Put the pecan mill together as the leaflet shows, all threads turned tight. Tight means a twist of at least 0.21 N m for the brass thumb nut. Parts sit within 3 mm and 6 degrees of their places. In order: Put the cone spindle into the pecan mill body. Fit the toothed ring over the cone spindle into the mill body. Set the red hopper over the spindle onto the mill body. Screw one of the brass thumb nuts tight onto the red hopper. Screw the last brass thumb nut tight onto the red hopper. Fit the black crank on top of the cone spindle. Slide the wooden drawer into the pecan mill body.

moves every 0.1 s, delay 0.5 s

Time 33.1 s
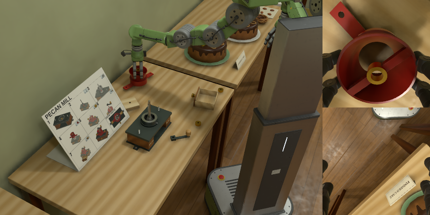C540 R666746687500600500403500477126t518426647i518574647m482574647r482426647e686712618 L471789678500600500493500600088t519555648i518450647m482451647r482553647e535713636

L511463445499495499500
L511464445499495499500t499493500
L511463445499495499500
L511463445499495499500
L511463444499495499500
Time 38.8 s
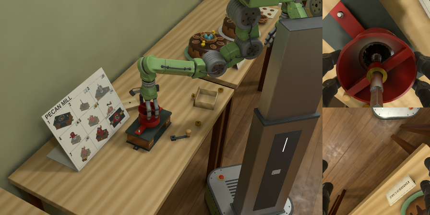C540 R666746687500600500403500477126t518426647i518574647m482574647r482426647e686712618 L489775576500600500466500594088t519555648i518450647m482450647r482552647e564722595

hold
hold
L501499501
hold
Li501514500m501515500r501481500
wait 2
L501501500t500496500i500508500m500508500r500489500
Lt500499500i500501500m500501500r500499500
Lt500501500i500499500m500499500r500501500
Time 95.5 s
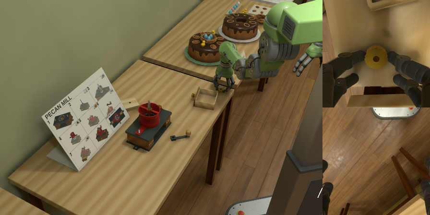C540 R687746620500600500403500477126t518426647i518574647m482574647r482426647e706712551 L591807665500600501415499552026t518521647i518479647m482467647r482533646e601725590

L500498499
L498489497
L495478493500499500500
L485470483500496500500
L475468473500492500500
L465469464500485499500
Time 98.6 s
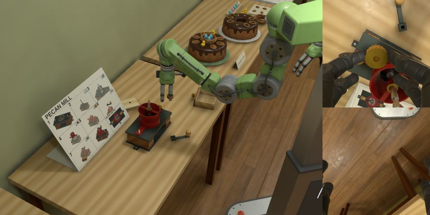C540 R686746620500600500403500477126t518426647i518574647m482574647r482426647e706712551 L506758582500600501507501400024t519520647i518480647m482467647r482533646e570723551

L470503469499474501500
L476515474499478501500
L483534481500480501500
L488547487500481501500
L494552492500485501500
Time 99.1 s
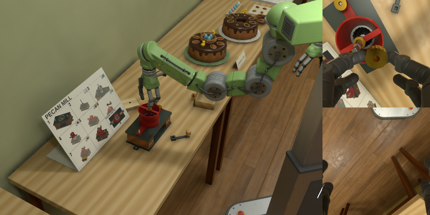C540 R686746620500600500403500477126t518426647i518574647m482574647r482426647e706712551 L487752563501600500557500418024t519520647i518480647m482467647r482533646e555716546

L498548497500491501500
L500538499500496502500
L501525500500499502500
L502512500
hold
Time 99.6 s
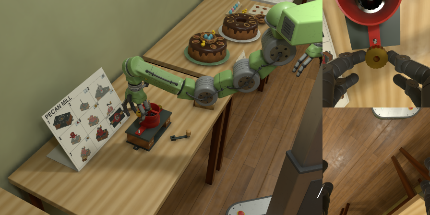C540 R686746620500600500403500477126t518426647i518574647m482574647r482426647e706712551 L475767552501600500584499446024t519520647i518480647m482467647r482533646e549722542

hold
L501499500
hold
L502499500
hold
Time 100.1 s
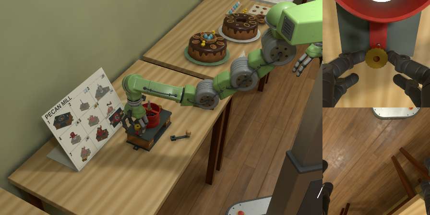C540 R686746620500600500403500477126t518426647i518574647m482574647r482426647e706712551 L475782552500600499588499452024t519520647i518480647m482467647r482533646e551724542

L503499500
L503499500
L504500501
L503501500
L502503500500499500500
L501505499
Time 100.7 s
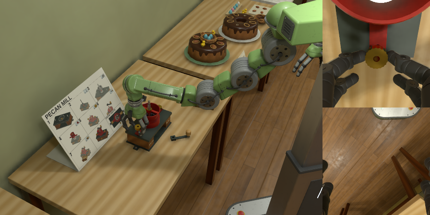C540 R686746620500600500403500477126t518426647i518574647m482574647r482426647e706712551 L475782552500600499587500451024t519520647i518480647m482467647r482533646e551725542

L501505499
L501505499t499499500i500501500
L501505500
L501503500t498498499i500502499
Lt498495499i500504499
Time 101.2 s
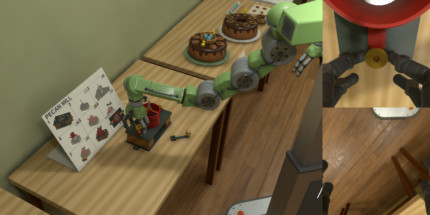C540 R686746620500600500403500477126t518426647i518574647m482574647r482426647e706712551 L476783552500600499588500452024t519520647i518480647m482467647r482533646e552725542

Lt499493498i500505498
Lt500492497
Lt501499500i500501500m500501500r500499500
L498501494504500499500m500507500r500493500
L494503487508500497500t501499500m500504500r500496500
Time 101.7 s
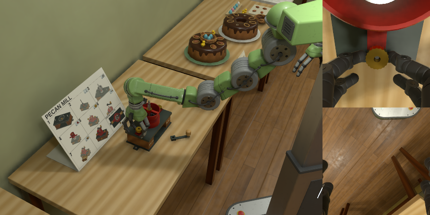C540 R687746620500600500403500477126t518426647i518574647m482574647r482426647e706712551 L476786552500600499588499452026t517522647i518480647m482467647r482533646e552725542

L500502482507500497500t501494498i500507498m500505499r500495499
L510500481t500502499i500498500m500499500r500501500
L514500493i500496500m500506500r500494500
L511499510501500500500i500496500
L512499521t500501500
L518500525
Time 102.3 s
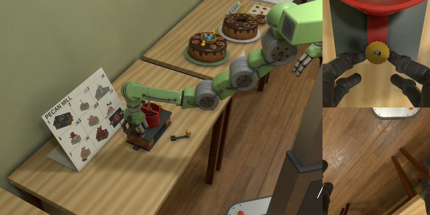C540 R686746620500600500403500477126t518426647i518574647m482574647r482426647e706712551 L474787548504600507588500452023t518520647i518481647m482471646r482529646e549723539

L507500522i500510498
L487499519i500513497
L477498514500501500500i500507498
L480499508i500502500
L487500497i500499501
